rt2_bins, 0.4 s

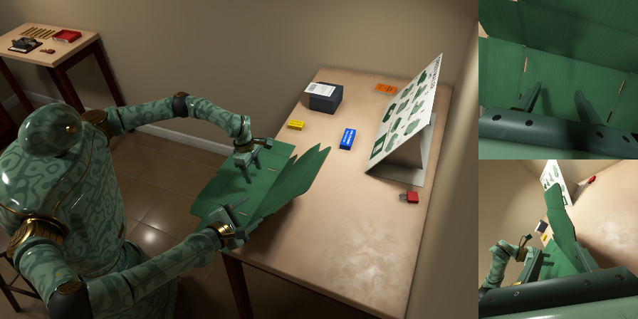R 656 -100 170, 59 76 -28, 48 -61 -64, 60. L 644 162 44, 14 -7 -99, -45 -90 0, 65. Base. Camera 750 -723 983, -12 71 -69, 99 5 -12

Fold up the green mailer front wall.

0 101 136 118 116 203 70 116 136 139 117 140 153 125 105 128 128 128
